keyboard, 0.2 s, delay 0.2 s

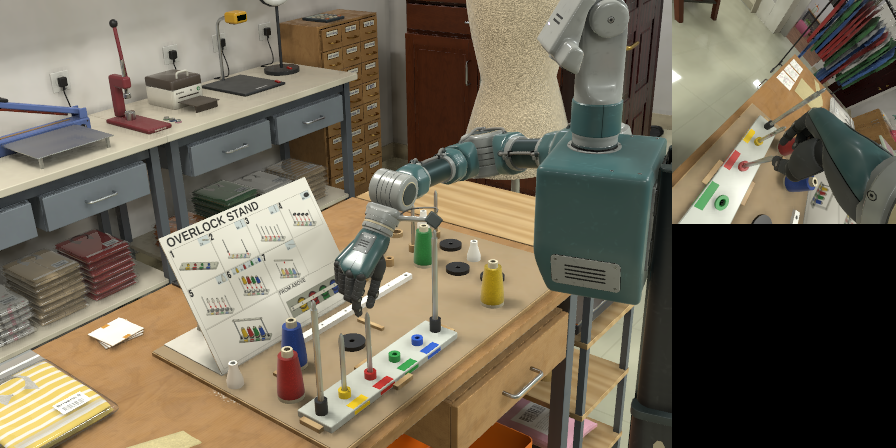R 10 750 1326, -7 100 2, -60 -3 -80, 10, tips 15 29 124, 15 65 126, 6 44 74, -10 40 66, -21 39 59. Base. Camera 941, -2 40 92, 100 6 0

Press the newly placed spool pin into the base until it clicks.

> d1 f6 w1 x1
